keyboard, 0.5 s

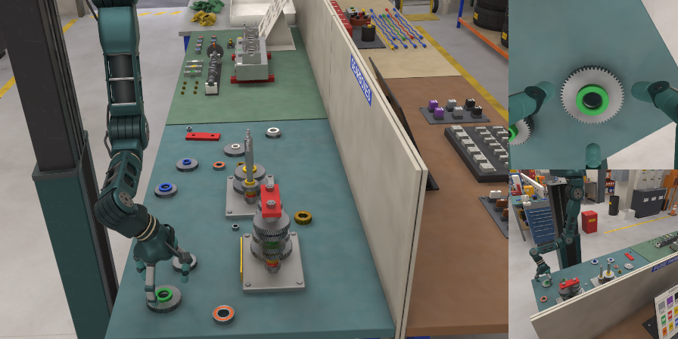R -246 860 971, 0 100 0, -92 0 -38, 90, tips 0 -53 153, 46 27 152, -46 27 152. Base. Camera 914, -2 50 87, 100 4 0

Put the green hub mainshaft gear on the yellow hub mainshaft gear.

> d1 f36
